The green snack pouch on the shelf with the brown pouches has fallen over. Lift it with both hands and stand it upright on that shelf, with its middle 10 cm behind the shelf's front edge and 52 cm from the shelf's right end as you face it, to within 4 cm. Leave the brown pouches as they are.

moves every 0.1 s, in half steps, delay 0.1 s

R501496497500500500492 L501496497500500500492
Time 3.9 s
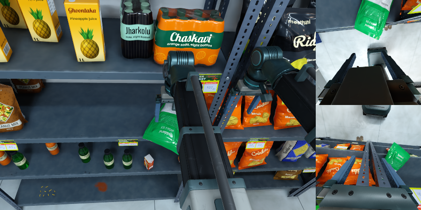C548 R587650383501600499400500492080e591587358 L522650369500600500600500507080e524587345

R491496489502504503500 L501496495502498496500
R475496478503512510500 L502496492505494492500
R453494461509524518500 L501494486510486485500
R434490449511534526500 L500492481512480477500
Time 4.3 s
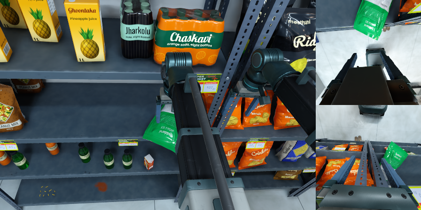C548 R583650380496600501400496498079e590587355 L522650369504600502599496510072e523587343

R424486443514540531500 L499486482516478472500
R420480448515542533500 L501482486516478472500
R423476458513542534500 L499480491516476472500
R425472466513542534500 L497476495516476472500
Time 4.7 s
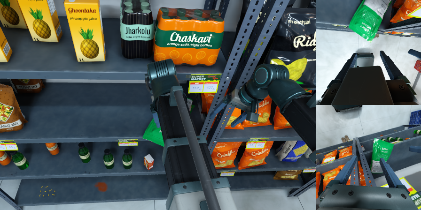C548 R567647369477596516407473526072e588587337 L522647366522596515594475525072e514587333

R431468471515542533500 L496472498516476472500
R433464475515540533500 L496468500516478472500
R438460479513540534500 L494464501516478472500
R444458485513542534500 L491462505516476472500
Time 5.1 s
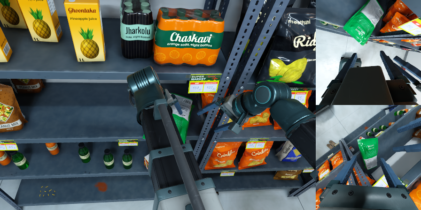C548 R552641364462586535428449547072e584587320 L521642366537587531581453536072e505587324

R449454489515542533500 L488458507516476472500
R453452491515542533500 L485454509516476472500
R457450495515542533500 L483452510517478474500
R463450497515542533500 L482450513517478474500
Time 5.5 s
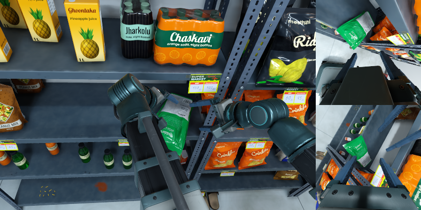C548 R541632362458572556459430559072e579587306 L518633368547574548562433542072e498587316

R468448498515542533500 L479448515516476472500
R473448498513542534500 L474444515516476472500
R476448498513542534500 L471442518516476472500
R480450498513542534500 L468442517516478472500
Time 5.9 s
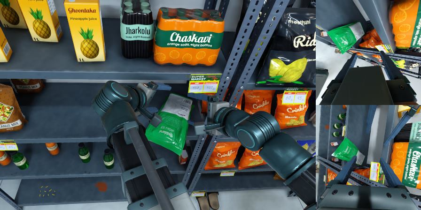C548 R534622362463555575495419558072e572587295 L513623371551557564539418542072e492587310

R486456497512536528500 L472450515513480476500
R493466497511526522500 L478460511510484482500
R499478498506516513500 L489474504508492490500
hold
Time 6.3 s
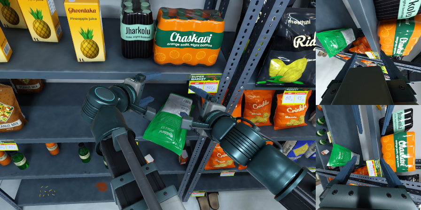C548 R531614362473543586523416549072e565587289 L507614375550543575520410538072e488587306

R503494501501502502500
L503498498500500500500
R503498498
R502500496 L501500497
R502504496e500506500 L501504497e500506500
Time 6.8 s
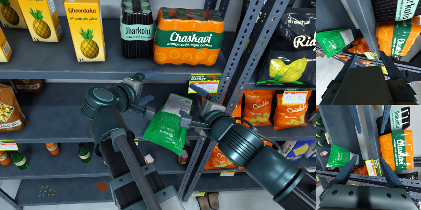C548 R531613362474542587525416548072e564587288 L507613375550542576519409537072e487587306

R502512499e500514500 L502512499e502514499
R502520499e500522500 L502520499e502522499
R502526499e500528500 L502526499e502528499
R501532497e500534500 L502530496e502534499
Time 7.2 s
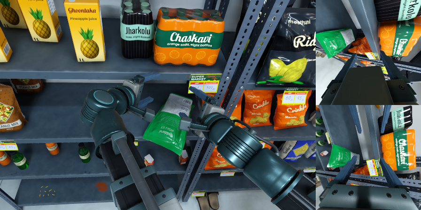C548 R531616362474542587525416548072e564590288 L507616375550542576519409537072e487590306

R501538497e500540500 L502538496e502540499
R503544498e500544500 L502544499e502544499
R503550498e501546502 L502550499e501546502
R502554499e499546503 L502554499e504546502
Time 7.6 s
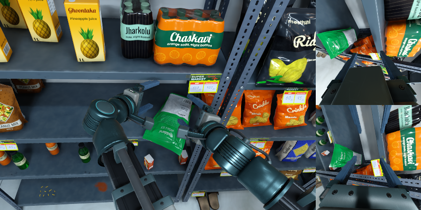C548 R531625362474542587525416548072e564598288 L507624375550542576519409537072e487598306

R502554499e498544504 L502554496e503544501
R501552497e499544503 L501552497e503544501
R501548497e500544500 L502546499e502544499
R501548497e500544500 L502548499e501544502
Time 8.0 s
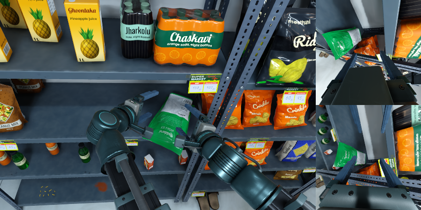C548 R531636362474544586524417550072e564608289 L507636375550544575520410539072e488608306

R502548499e500544500 L502548499e502544499
R502546499e500544500 L502546496e502544499
R503546498e500544500 L502546496e502544499
R502548496e500544500 L501548497e502544499
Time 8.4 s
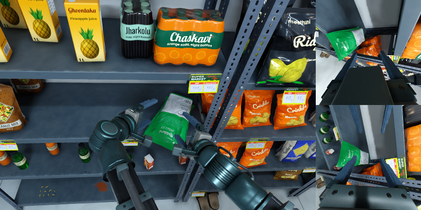C548 R531646362474544586524417550072e564618289 L507645375550543575520410539072e488618306

R501548497e500544500 L502548499e501544502
R502548499e498544501 L502548499e501544502
R502548499e501544502 L502548499e503544501
R502550499e501544502 L502550499e500544500
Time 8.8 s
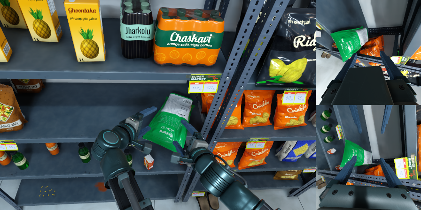C548 R531656362474544586524417550072e564628289 L507655375550543575520410539072e488628306

R501546497e500544500 L501546497e502544499
R501546497e500544500 L501546497e502544499
R501548497e500544500 L501548497e502544499
R502548499e501544502 L502548499e503544501
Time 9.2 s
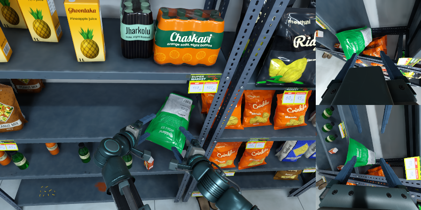C548 R531665362474544586524417549072e564638289 L507665375550543575520410539072e487638306

R502548499e501544502 L502548499e503544501
R502548499e500544500 L502548499e502544499
R502548499e500544500 L502548499e502544499
R503546498e500544500 L502546496e502544499
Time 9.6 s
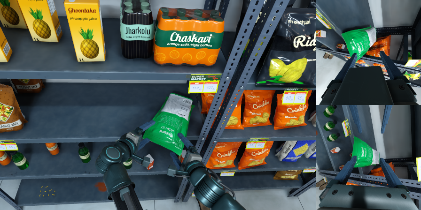C548 R531676362474544586524417550072e564648289 L507675375550544575520410539072e487648306

R502548496e500544500 L502548496e502544499
R501548497e500544500 L501546497e502544499
R502548499e498544501 L502548499e501544502
R502546499e500544500 L502548499e500544500
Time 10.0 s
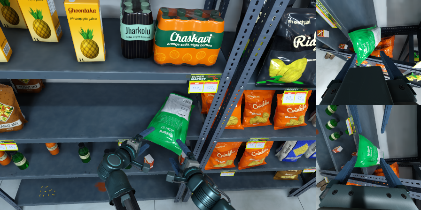C548 R531685362474544586524417550072e564658289 L507685375550543575520410539072e488658306

R502548499e500544500 L502548499e501544502
R501548497e498544501 L502548499e500544500
R501550497e500544500 L502548499e500544500
R501548497e500544500 L501548497e500544500
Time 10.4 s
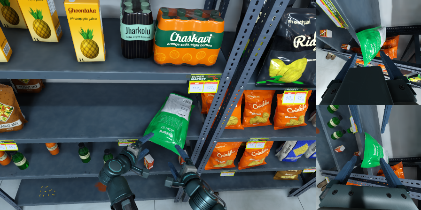C548 R531695362474544586524417550072e564668289 L507695375550543575520410539072e488668306

R502546499e500544500 L501546497e500544500
R502542499e502544499 L502542499e499544498
R502536499e501544497 L502536499e499544498
R502528499e501536497 L502528499e499536498
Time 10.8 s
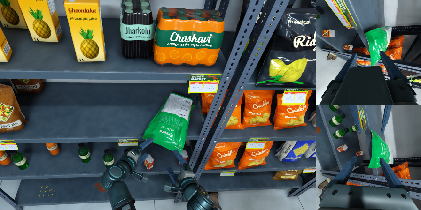C548 R531705362474543586525416549072e564678289 L507705375550543575520410538072e488678306

R502518499e500524500 L501520497e499524498
R502510499e500512500 L501510497e500512500
R501504497e500506500 L501504497e500506500
hold
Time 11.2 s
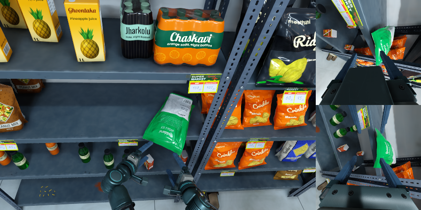C548 R531710362474542587525416548072e564684288 L507710375550542576519409537072e487684306

hold
R503498501 L503496501
R506496510502498499500 L506494510502498499500
R512490523504498500500 L512492523
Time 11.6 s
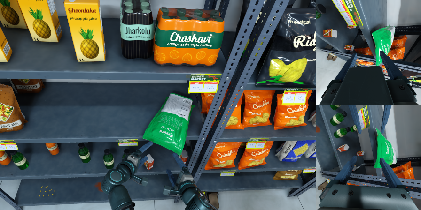C548 R531711362474542587525416548072e564684288 L507710375550542576519409537072e487684306

R522484536508496498500 L521486534505496497500
R528480546510492497500 L525480541509496495500
R526484554508494498500 L523482549
R518490557504498500500 L518490557
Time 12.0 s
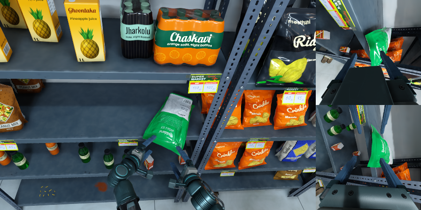C548 R536708371471538588521413545072e568684294 L511708383549538579516407534072e491684310

R511494554 L512496556
R511496545 L511496545
R508496533 L507496531
R506496522 L505496520
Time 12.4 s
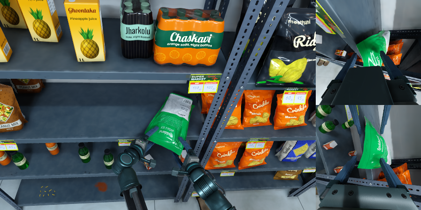C548 R538707382471537588521413544072e569684304 L514707394549537579516407534072e492684321

R503496510 L503496510
hold
hold
R502498499500500500460 L502496499503498501460
R502498499500500500460 L502496499503498501460
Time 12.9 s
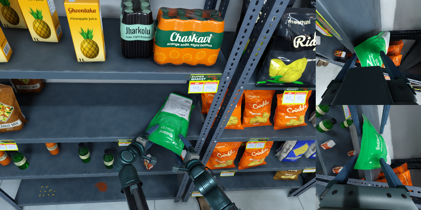C548 R539707384471537588521413544072e569684307 L514707396549537579516407534072e492684324

R502498499500500500460 L502496499500500500460
R501496497500500500460
R501496497500500500460 L501494502502500499460
R501496497500500500462 L500490504503500498460
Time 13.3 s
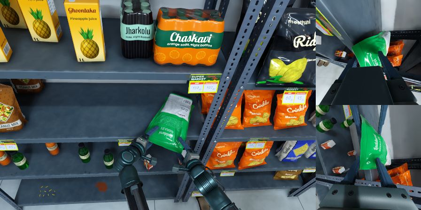C548 R539707384471537588521413544038e569684307 L514708395549538579516408535055e492684323

L502490508504500500490
L503494505503500501490
L503494505503500501490
L502494499502500499492
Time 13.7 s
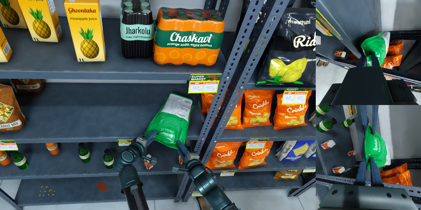C548 R539707384471537588521413544004e569684307 L514708396549537579516407534017e493684324

L501494497502500499492
L501496497500500500490
L501498497500500500470
R502498499
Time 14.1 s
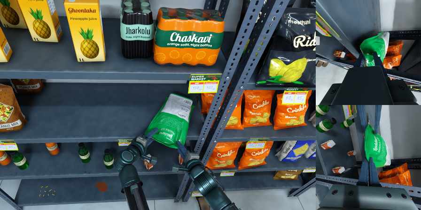C548 R538707384471537588521412544002e569684307 L514707396549537579516407533022e492684324

hold
hold
hold
hold
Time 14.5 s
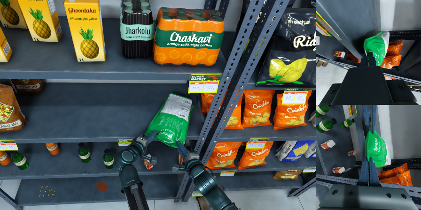C548 R538707384471537588521413544002e569684307 L514707396549537579516407533002e492684324

hold
hold
hold
R502496496
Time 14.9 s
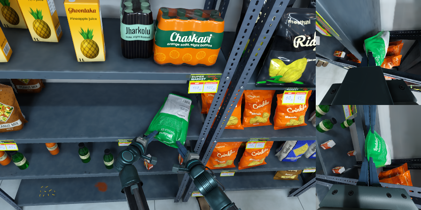C548 R538707384471537588521413544002e569684307 L514707396549537579516407533002e492684324

hold
hold
hold
hold
R502496496 L501496497
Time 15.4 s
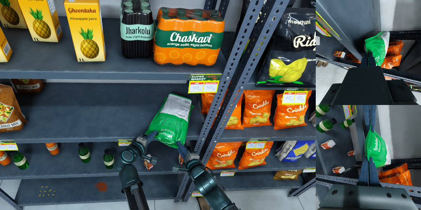C548 R539707384471537588521413544002e569684307 L514707396549537579516407533002e493684324

R502490496e502494499 L501490497e500494500
R501478497e500482500 L501480497e500482500
R502466499e500470500 L501468497e500470500
R501456497e500462500 L501456497e499462498
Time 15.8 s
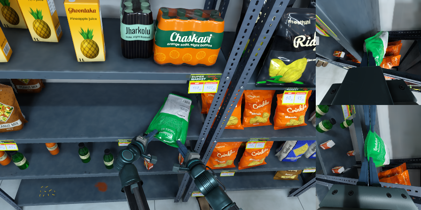C548 R539705384471537588521412544002e570682307 L514705396549537579516407534002e493682324

R501446497e501456497 L501444497e498456497
R501436497e502454496 L500436496e498454497
R502438499500500500500e502454496 L500438496e498454497
R503444498e502456499 L501444497e499456498
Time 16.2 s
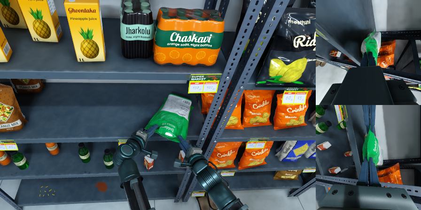C548 R539694384470535589521412542002e570673307 L514694396549535580515407532002e492673324

R502444496e501456497 L501444497e500456500
R501446497e499456498 L501446497e500456500
R501444497e500456500 L501444497e499456498
R501446497e500456500 L501444497e500456500
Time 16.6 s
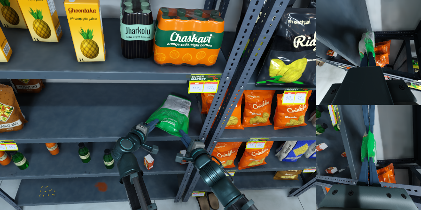C548 R539684384470535589522412542002e570663306 L514684396549536580515407532002e492663323

R502446496e502456499 L501444497e499456498
R502448496e500456500 L501446497e499456498
R502446499e500456500 L501444497e499456498
R502448499e500456500 L501446497e500456500
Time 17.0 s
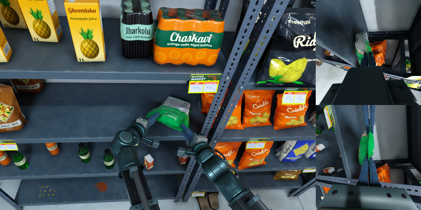C548 R539674384470535589521412542002e570653306 L514674396549536580515407532003e492653323

R501446497e500456500 L501446497e499456498
R502448496e502456499 L502446496e500456500
R502454496e500456500 L502452496e502456499
R503464498e499462503 L501462497e501462502
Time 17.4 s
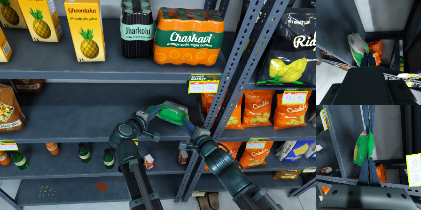C548 R539664384470536589521412543002e570643306 L514665396549536579515407533002e492643323

R502478499e499478503 L501476497e501478502
hold
hold
hold
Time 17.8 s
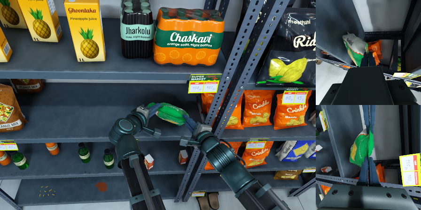C548 R539661384471537588521413544002e570638307 L514661396549537579516407534002e492638324

R495486503508496498500 L494484501506498499500
R486474511513492494500 L483472506511494496500
R471462522521486492500 L467460511516490492500
R458452530527482491500 L451452516520488490500
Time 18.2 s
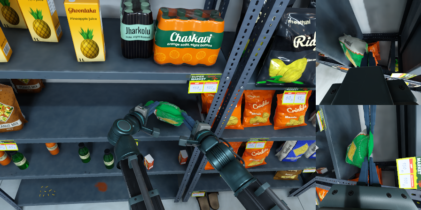C548 R536658386468532589517410539002e569638308 L511658397547532582513405530002e492638323

R440450536528478492500 L431450518520484490500
R428452539526476493500 L419452516521480492500
R423460535522476494500 L416458511517478494500
R424468529519480496500 L419466509516480495500
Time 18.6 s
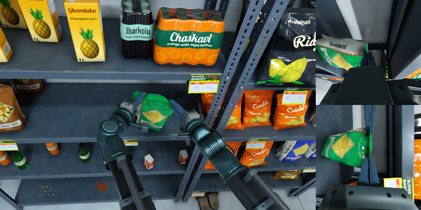C548 R523650394455518587506403524002e564638316 L496650401538519591505402518002e484638323

R420474527515480498500 L416472508512482497500
R413482527508480498500 L408480506509482499500
R404488527505480497500 L401484506504480500500
R398490524503480498500 L399490503503480498500
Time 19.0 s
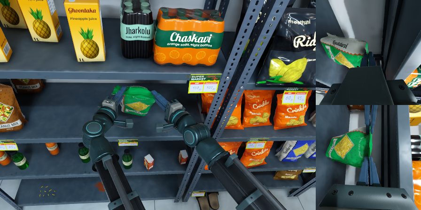C548 R504646401443512581502401516002e555638327 L477646403525512596501401512002e475638322

R397494523502482499500 L398492501502482499500
R404494518502484499500 L404492500502486499500
R411494514502488499500 L411492500502488499500
R419494509502492499500 L420492499503490501500
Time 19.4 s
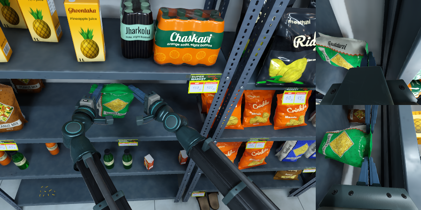C548 R482646406433512574499401515002e540638337 L456646404514512598499401512002e463638322

R427494507500494500500 L428492501
R434494503 L436492502
R443494502 L443494502502500499500
R452492498 L452494498
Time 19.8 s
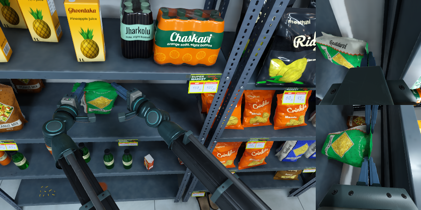C548 R467646407431512571499401515002e527638342 L440646405510512599499401512002e451638324

R464492498 L464492498
R477492497 L477492497
R487494498 L487492498
R496494498
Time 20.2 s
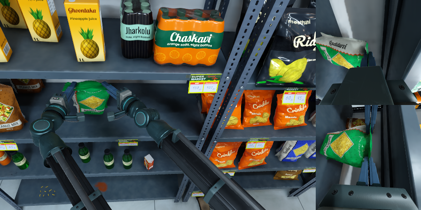C548 R459646407431512571499401515002e519638343 L432646405510512599498401512002e443638325

hold
hold
hold
hold
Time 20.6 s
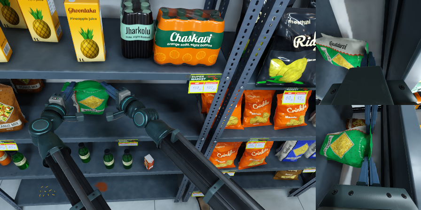C548 R458646407431512571499401515002e518638343 L432646405510512599498401512003e442638325

hold
hold
hold
hold
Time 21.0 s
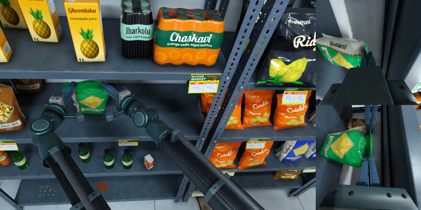C548 R458646407431512571499401515002e518638343 L432646405510512599498401512002e442638325

hold
hold
hold
R503494486 L502492485
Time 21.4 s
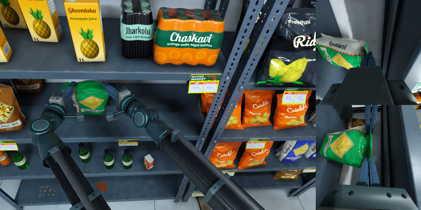C548 R459646407431512571499401515002e518638343 L432646405510512599498401512003e442638325

R503496475 L502494473
R504500465497500499500 L503498463500500500500
R504506465493500500500 L503506463496500500500
R502516473487502498500 L504516472490500499500
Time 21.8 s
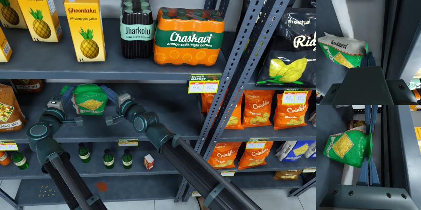C548 R459647402431513571498401516002e518638339 L432647400510513599498401513002e443638321

R501526483482502497500 L502524485487500498500
R501530495479502496500 L501526495486500499500
R503528501480502498500 L503526501486500499500
R501526506482504497500 L504524507487500498500
